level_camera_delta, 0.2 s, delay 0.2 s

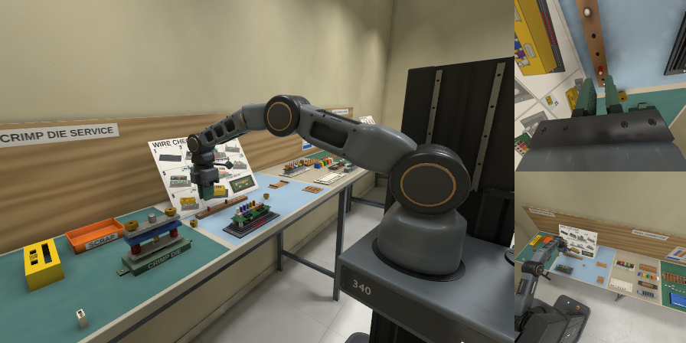R -191 292 782, 0 100 1, 74 1 -67, 17. Base. Camera 366, -1 26 97, 100 3 0

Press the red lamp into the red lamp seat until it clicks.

R511534512500500500500 B500500500
